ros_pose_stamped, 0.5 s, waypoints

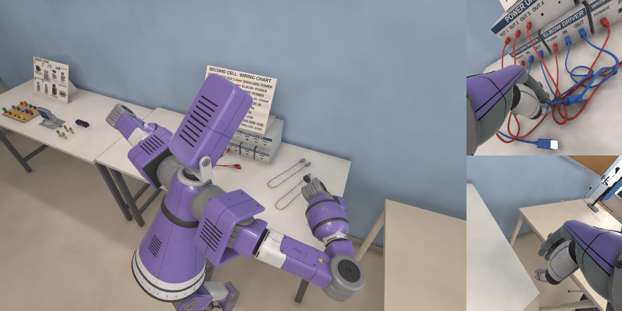R 467 -307 192, 7 6 -100, 78 -62 2, 25, tips 15 27 124, 24 67 125, 7 66 125, -10 41 66. L 311 481 44, 1 1 -100, -77 -63 -1, 0, tips 16 -44 124, 23 -52 125, 7 -49 125, -11 -43 55. Base. Camera -219 -502 1113, 48 54 -69, 72 -69 -3
right_pose: {position: {x: 0.4667, y: -0.3067, z: 0.1922}, orientation: {x: -0.899, y: -0.435, z: -0.046, w: 0.011}}
right_gripper: {position: 0.0250}
right_thumb: {thumb_x: 0.0149, thumb_y: 0.0266, thumb_z: 0.1242}
right_index: {index_x: 0.0235, index_y: 0.0668, index_z: 0.1255}
right_middle: {middle_x: 0.0066, middle_y: 0.0664, middle_z: 0.1250}
right_ring: {ring_x: -0.0099, ring_y: 0.0405, ring_z: 0.0658}
left_pose: {position: {x: 0.3110, y: 0.4812, z: 0.0442}, orientation: {x: -0.904, y: 0.427, z: 0.000, w: 0.008}}
left_gripper: {position: 0.0000}
left_thumb: {thumb_x: 0.0158, thumb_y: -0.0444, thumb_z: 0.1236}
left_index: {index_x: 0.0235, index_y: -0.0518, index_z: 0.1247}
left_middle: {middle_x: 0.0066, middle_y: -0.0492, middle_z: 0.1251}
left_ring: {ring_x: -0.0108, ring_y: -0.0429, ring_z: 0.0553}
base: {forward: 0.0000, left: 0.0000, turn_left: 0.000}

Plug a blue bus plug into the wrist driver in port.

right_gripper: {position: 0.0257}
right_thumb: {thumb_x: 0.0151, thumb_y: 0.0261, thumb_z: 0.1242}
right_index: {index_x: 0.0236, index_y: 0.0663, index_z: 0.1255}
left_pose: {position: {x: 0.3058, y: 0.4922, z: 0.0442}, orientation: {x: -0.890, y: 0.455, z: 0.000, w: 0.008}}
left_thumb: {thumb_x: 0.0162, thumb_y: -0.0585, thumb_z: 0.1177}
left_index: {index_x: 0.0219, index_y: -0.0459, index_z: 0.1223}
left_middle: {middle_x: 0.0054, middle_y: -0.0412, middle_z: 0.1207}
left_ring: {ring_x: -0.0108, ring_y: -0.0429, ring_z: 0.0552}
